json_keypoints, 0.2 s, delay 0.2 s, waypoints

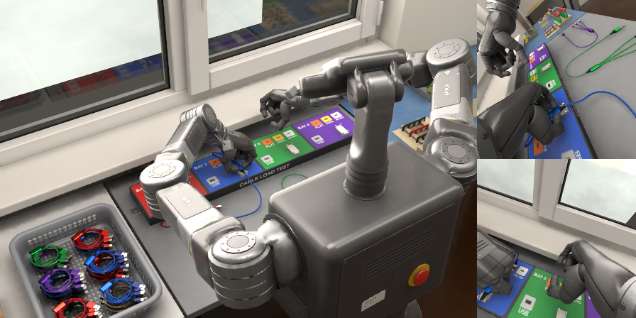R 609 -216 107, 14 40 -91, 99 -1 14, 13, tips 17 27 106, 17 67 107, 7 43 74, -10 41 66, -22 39 60. L 554 -93 34, -6 0 -100, -4 100 1, 4, tips 18 -33 106, 18 -58 108, 6 -45 62, -10 -42 56, -22 -42 51. Base. Camera -482 551 1160, 64 -39 -67, -52 -85 0
{"right": {"points": [592.6, -264.1, 216.1, 592.7, -215.8, 105.0, 625.1, -216.3, 109.7], "thumb": [17.3, 27.3, 106.0], "index": [17.4, 66.6, 107.5], "middle": [6.5, 43.4, 74.2], "ring": [-10.3, 40.5, 66.3], "little": [-21.8, 38.8, 59.6]}, "left": {"points": [561.5, -93.5, 153.9, 553.3, -81.3, 34.2, 554.3, -104.9, 34.0], "thumb": [17.7, -33.1, 106.3], "index": [18.3, -58.0, 108.3], "middle": [6.2, -45.5, 62.5], "ring": [-10.4, -42.4, 56.2], "little": [-21.8, -41.7, 51.2]}, "base": [0.0, 0.0, 0.000]}

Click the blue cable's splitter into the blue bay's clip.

{"right": {"points": [592.8, -264.4, 216.1, 593.3, -216.2, 105.1, 625.7, -216.6, 109.8], "thumb": [17.3, 27.3, 105.7], "index": [16.8, 66.6, 107.3], "middle": [6.5, 43.4, 74.4], "ring": [-10.3, 40.6, 66.3], "little": [-21.5, 38.7, 59.7]}, "left": {"points": [560.3, -94.9, 153.5, 552.4, -80.9, 33.8, 553.6, -108.0, 33.7], "thumb": [17.7, -30.1, 106.3], "index": [18.3, -60.0, 108.3], "middle": [6.2, -45.5, 62.4], "ring": [-10.6, -42.7, 55.8], "little": [-20.6, -40.0, 52.8]}, "base": [0.4, 0.0, 0.000]}
